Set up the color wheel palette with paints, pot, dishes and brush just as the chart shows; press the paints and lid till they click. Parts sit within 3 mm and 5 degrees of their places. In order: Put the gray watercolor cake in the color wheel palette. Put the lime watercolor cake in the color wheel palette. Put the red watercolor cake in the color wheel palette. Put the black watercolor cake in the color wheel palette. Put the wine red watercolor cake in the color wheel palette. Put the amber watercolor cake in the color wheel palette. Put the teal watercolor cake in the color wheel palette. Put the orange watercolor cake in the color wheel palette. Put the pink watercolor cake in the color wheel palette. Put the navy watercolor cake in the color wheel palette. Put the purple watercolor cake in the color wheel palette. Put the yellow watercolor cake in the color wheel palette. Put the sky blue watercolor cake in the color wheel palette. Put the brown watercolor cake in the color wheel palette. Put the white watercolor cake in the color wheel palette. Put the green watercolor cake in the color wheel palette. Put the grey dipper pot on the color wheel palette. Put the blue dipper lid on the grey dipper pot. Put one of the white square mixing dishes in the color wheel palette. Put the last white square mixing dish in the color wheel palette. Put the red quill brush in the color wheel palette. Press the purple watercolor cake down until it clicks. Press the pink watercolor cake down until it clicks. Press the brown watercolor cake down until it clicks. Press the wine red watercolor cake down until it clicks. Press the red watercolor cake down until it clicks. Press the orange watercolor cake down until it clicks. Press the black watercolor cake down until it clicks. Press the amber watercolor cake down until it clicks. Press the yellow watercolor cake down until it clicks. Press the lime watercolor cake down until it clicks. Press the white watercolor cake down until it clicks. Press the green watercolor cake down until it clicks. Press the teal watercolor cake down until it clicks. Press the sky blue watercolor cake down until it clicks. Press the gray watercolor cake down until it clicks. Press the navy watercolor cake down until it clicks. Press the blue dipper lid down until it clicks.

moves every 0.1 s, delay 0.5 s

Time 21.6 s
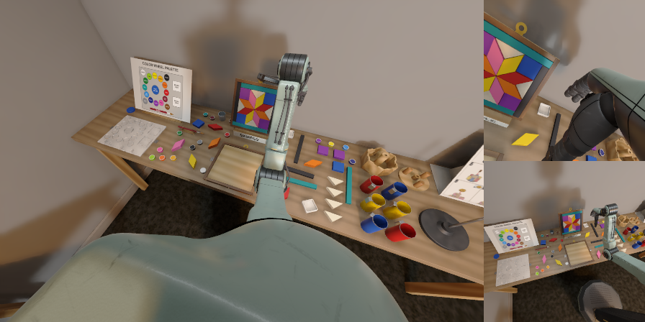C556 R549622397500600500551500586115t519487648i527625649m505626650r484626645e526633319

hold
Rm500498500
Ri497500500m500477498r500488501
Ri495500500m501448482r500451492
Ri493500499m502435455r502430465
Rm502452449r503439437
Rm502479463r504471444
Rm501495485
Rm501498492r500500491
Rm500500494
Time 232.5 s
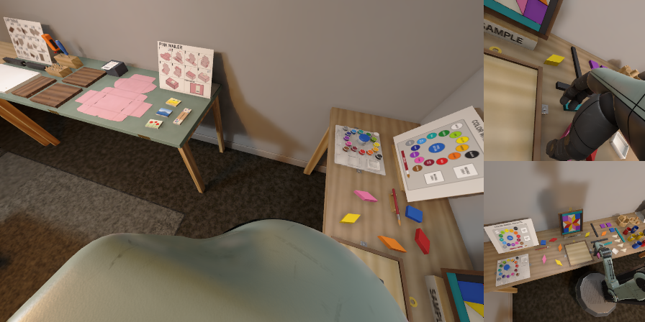C556 R589676212500600502567501425070t519512649i530600650m508600650r487549580e497669245

R474502448498514501500
R473504448498513501500
R477509455498511501500
R482514465499508501500
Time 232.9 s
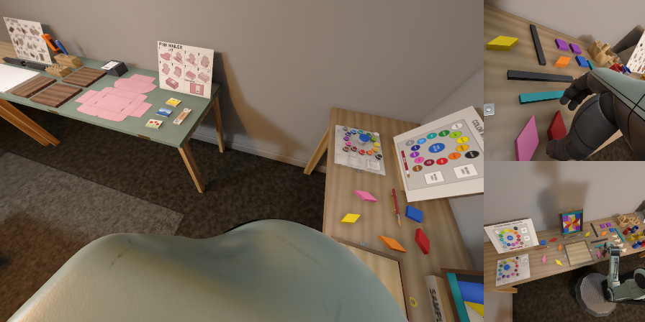C556 R577676189501600502546501411070t519512649i530600650m508600650r487549580e498669249

R489515479499504501500
R496514491
R499509498
hold
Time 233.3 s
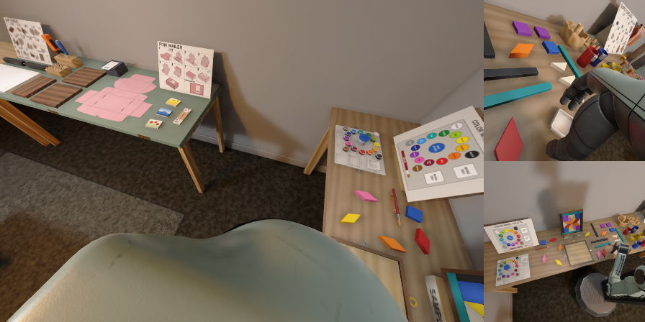C556 R564678166501600501525501403070t519512649i530600650m508600650r487549580e505669247

R501501499499501500500
R501500499
R500500500
hold
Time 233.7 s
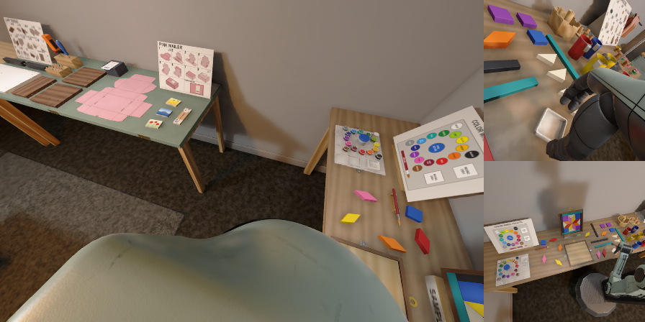C556 R561684160500600501522501402070t519512649i530600650m508600650r487549580e505669247

hold
hold
R499500500
hold
hold
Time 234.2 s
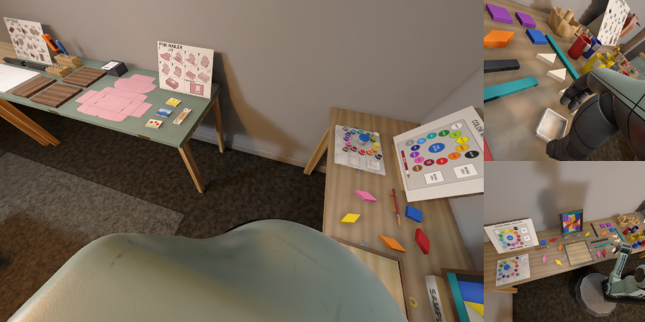C556 R561684160500600500521500402070t519512649i530600650m508600650r487549580e505669248

hold
R502509502500498500500t500503500i500497500m500497500
R503517503500497500500t500505500i500495500m500495500
R501516503
R500509501t500504500i500495500m500495500
R500504500t500504500i500495500m500495500
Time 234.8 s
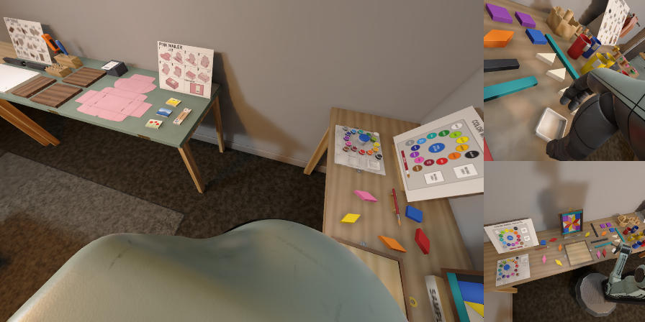C556 R561684160500600500521500402070t519512649i530600650m508600650r487549580e505669248

Rt500504500i500495500m500495500
Rt500504500i500495500m500495500
Rt500504500i500495500m500495500
Rt500501500i501500500m501500500
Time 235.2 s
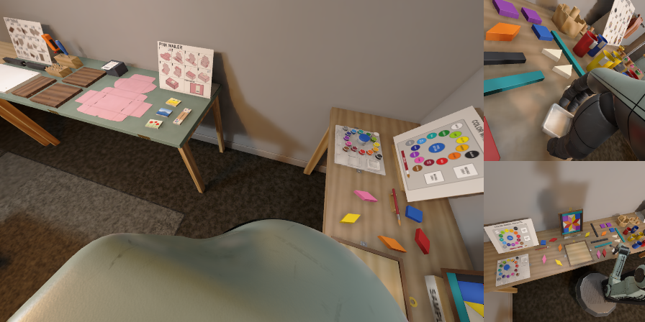C556 R562690161500600500524500403060t519516649i530595650m508595650r487549580e503669251

Rt500506499i500499499m500499499r500500499
Rt501511499i500497500m500497499r500500496
Rt501513498i499494499m499494498
R500498500r500500496
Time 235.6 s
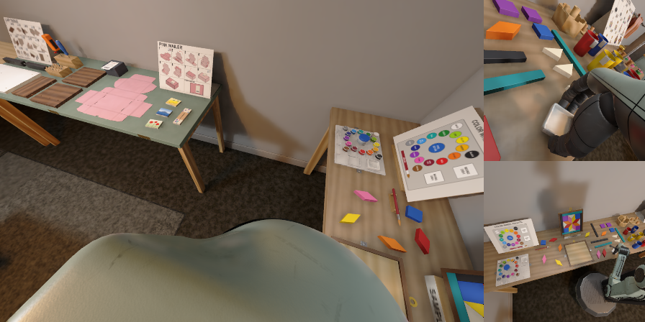C556 R562690161500600500523500403052t519519649i530590650m508590650r487549580e502669251

R501491501500499500500t501513498i499492499m500492499r500500497
R502483503r500500497
R504474509500498500500r500500497
R507469516500497500500r500501497
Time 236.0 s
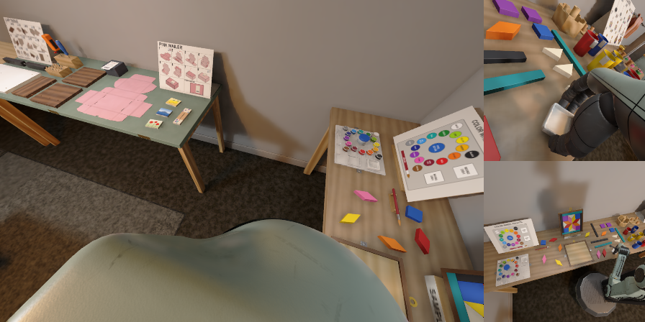C556 R562690161500600500523500403051t520521649i531590650m508590650r487549577e502669251

R512475526501495500500
R516485533501493501500r500501497
R515493531501493501500
R511498524501495500500r500501497
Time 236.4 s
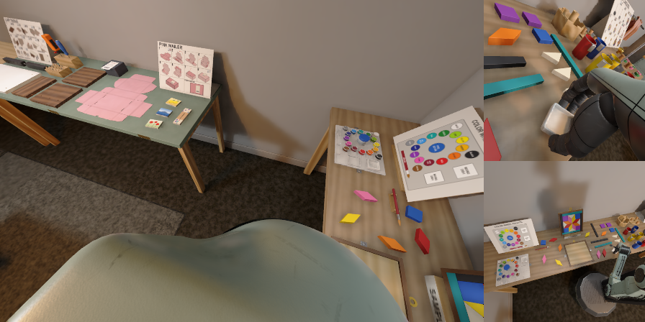C556 R563683163500600499525499403050t520521649i530589650m508589650r487549573e504669249

R506500513
R502500505
R500500501501499500500
R500500500
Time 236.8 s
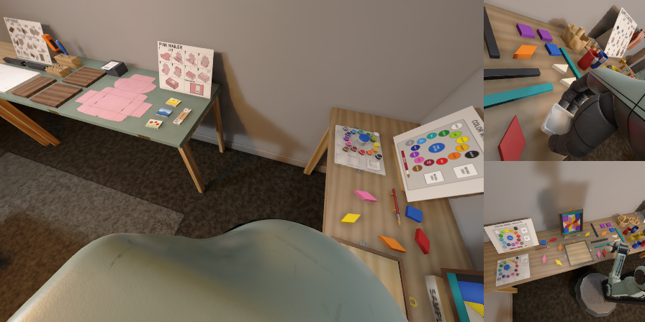C556 R569675175499600499534500406050t520521649i530589650m508589650r487550569e503669248

hold
hold
B505500500
B514500500
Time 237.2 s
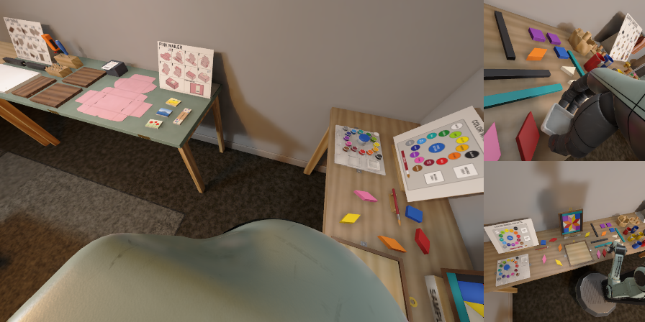C556 R570675179500600500535500407050t520521649i530589650m508589650r487551567e502669249

B525500499
R502500502499500500500 B535500499
B543500500
B550500500
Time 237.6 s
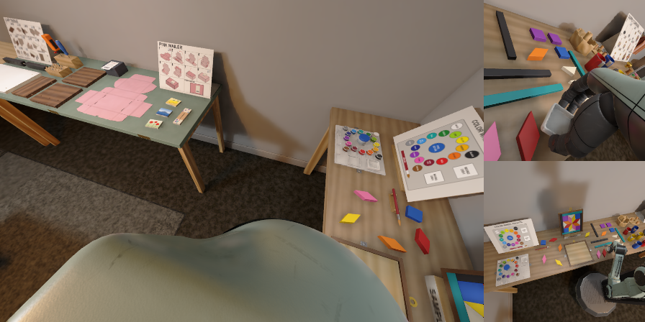C556 R571675179500600501536501407050t520521649i530589650m508589650r487551567e502669249

B555500500
B557500500
B558500500
B557500500
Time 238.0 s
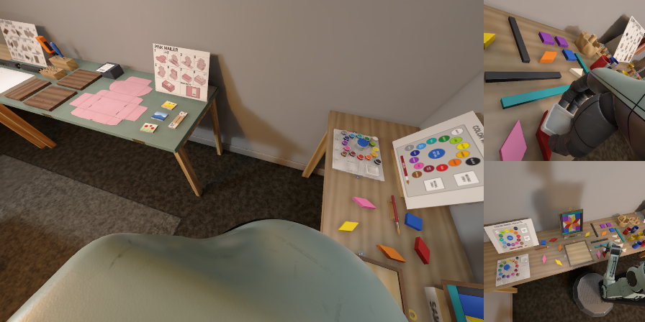C556 R571675179500600500536500407050t520521649i530589650m508589650r487551567e501669247

B554500500
B548500500
B541500500
B533500500
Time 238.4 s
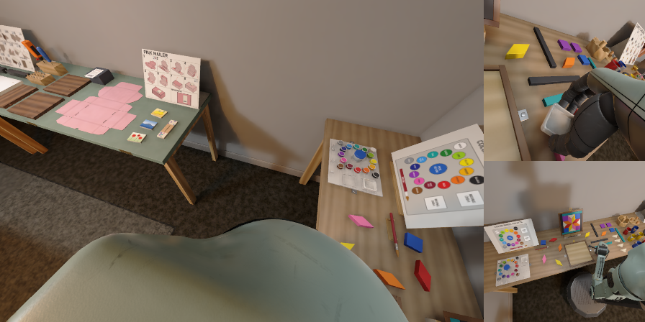C556 R570675178500600500536500407050t520521649i530589650m508589650r487551567e502669248

B524500499
B513500499
hold
hold
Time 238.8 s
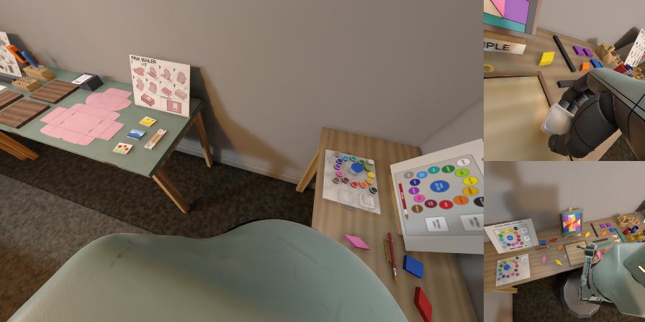C556 R570675178500600500536500407050t520521649i530589650m508589650r487551567e500669246

hold
hold
hold
R501493501
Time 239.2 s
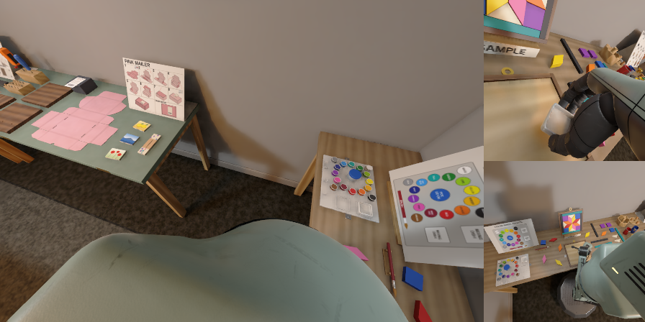C556 R570675178500600500536500407050t520521649i530589650m508589650r487551567e501669248

R503487504
R511491515
R519498527
R523500536500499500500
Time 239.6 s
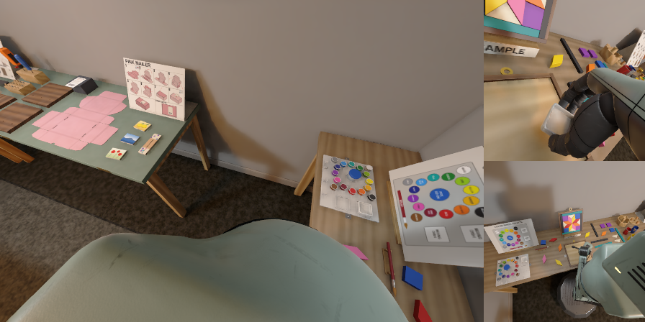C556 R570675178500600500536500407050t520521649i530589650m508589650r487551567e502669248

R523501541501497500500
R521501544501494500500
R520501547501492500500
R519502549501490500500
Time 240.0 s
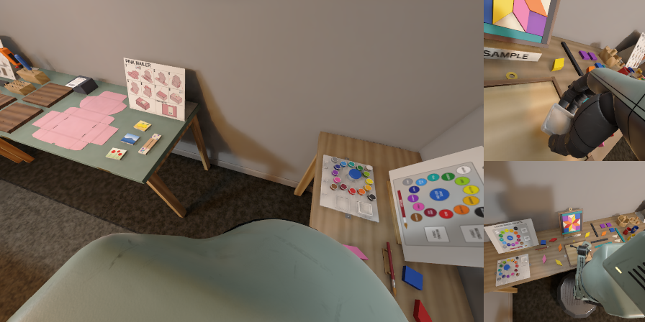C556 R574672183500600500536500407050t520521649i530589650m508589650r487551567e504669247

R518502551501488500500
R516502552502487500500
R516503555502486500500
R516503557501484500500
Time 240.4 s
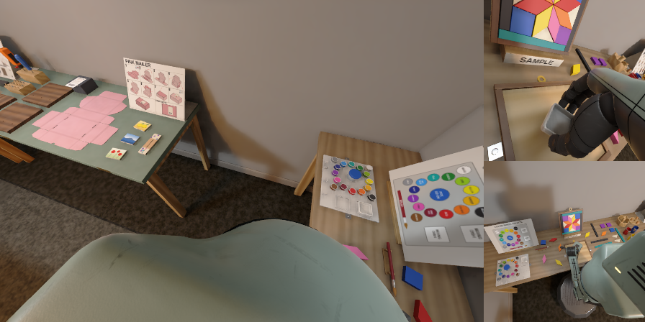C556 R585672204500600499543499410050t520521649i530589650m508589650r487551567e503669245

R516503559502483500500
R515503561502483500500
R515503562502484500500
R516503562502484500500
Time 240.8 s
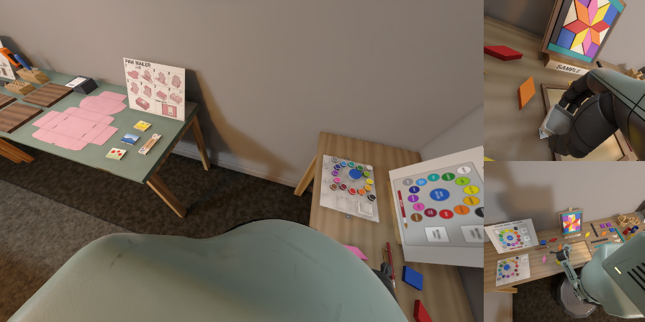C556 R593673227500600499559499419050t520521649i530589650m508589650r487551567e504669243

R516503563502485500500
R516503563501486500500
R517503563501487500500
R517503563502488500500
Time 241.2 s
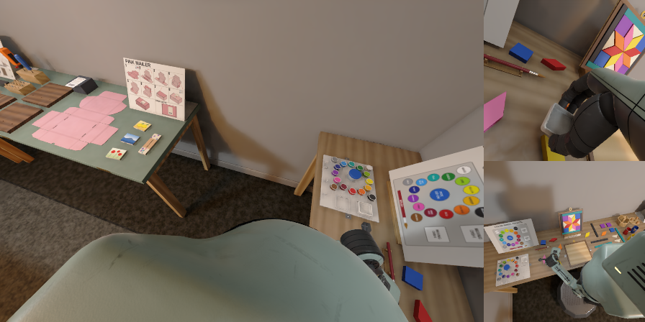C556 R599674254500600499577499436050t520521649i530589650m508589650r487551567e510669244

R517502563502490500500
R517502563502492500500
R516505560501493500500
R514509553501495500500
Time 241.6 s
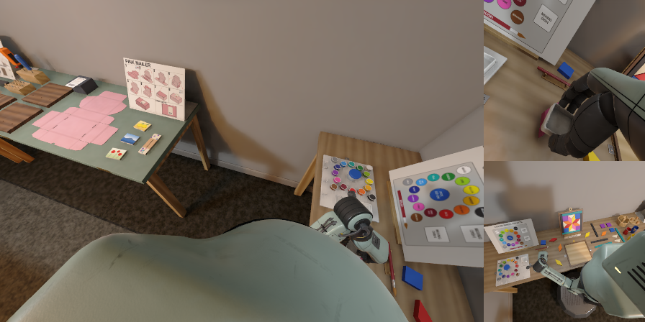C556 R607676281500600498589499454050t520521649i530589650m508589650r487551567e520668252

R511514541
R507518526
R504516513502499499500
R502511504
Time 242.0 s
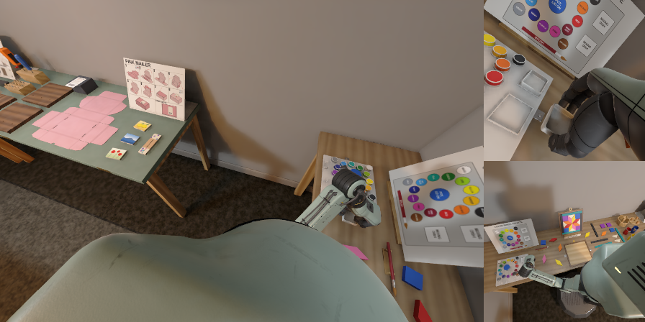C556 R614677308500600499594500465050t520521649i530589650m508589650r487551567e531664265

R501506500
R501502500500500500500
hold
hold
